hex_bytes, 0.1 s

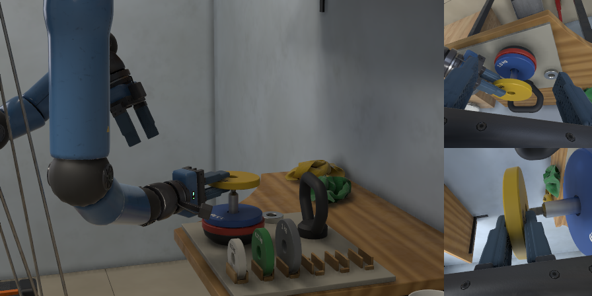R -4 429 1559, 71 -3 70, 2 100 2, 21. L -183 343 1643, 41 90 -16, 30 3 95, 94. Base. Camera 580, 0 22 98, 100 1 0

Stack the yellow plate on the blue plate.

8028697F98108007FEFF8800800800800800800000800800800
